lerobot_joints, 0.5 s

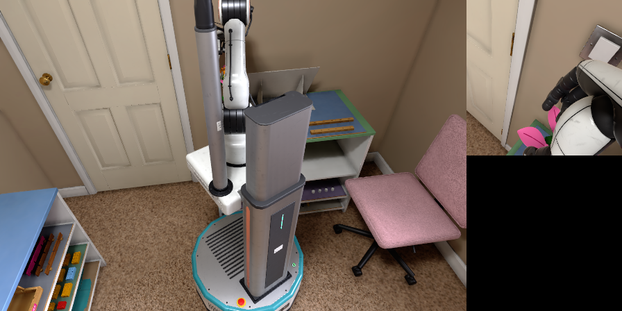R joints 35 15 100 29 51 -59, 634 -220 1117, 4 30 -95, 99 -16 -1, 44, tips 21 21 176, 22 111 178, 9 61 105, -14 57 94, -31 57 83. Torso joints 576. Base. Camera -682 477 1766, 63 -39 -67, -55 -84 -4
{"j1.pos": 34.6, "j2.pos": 15.1, "j3.pos": 99.7, "j4.pos": 29.1, "j5.pos": 51.4, "j6.pos": -58.7, "grip.pos": 32, "thumb_x.pos": 21.3, "thumb_y.pos": 21.4, "thumb_z.pos": 176.4, "index_x.pos": 21.7, "index_y.pos": 111.5, "index_z.pos": 177.5, "middle_x.pos": 8.9, "middle_y.pos": 61.5, "middle_z.pos": 105.3, "ring_x.pos": -14.0, "ring_y.pos": 57.1, "ring_z.pos": 93.6, "little_x.pos": -30.8, "little_y.pos": 56.7, "little_z.pos": 83.0, "t1.pos": 576.2, "forward.pos": 0.0, "left.pos": 0.0, "turn_left.pos": 0.0}

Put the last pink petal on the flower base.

{"j1.pos": 35.1, "j2.pos": 10.8, "j3.pos": 98.7, "j4.pos": 24.0, "j5.pos": 57.0, "j6.pos": -56.0, "grip.pos": 32, "thumb_x.pos": 21.3, "thumb_y.pos": 21.2, "thumb_z.pos": 176.4, "index_x.pos": 21.8, "index_y.pos": 111.6, "index_z.pos": 177.5, "middle_x.pos": 8.7, "middle_y.pos": 61.6, "middle_z.pos": 104.8, "ring_x.pos": -14.1, "ring_y.pos": 57.5, "ring_z.pos": 93.1, "little_x.pos": -30.2, "little_y.pos": 55.3, "little_z.pos": 84.7, "t1.pos": 576.2, "forward.pos": 0.1, "left.pos": 0.2, "turn_left.pos": 0.0}
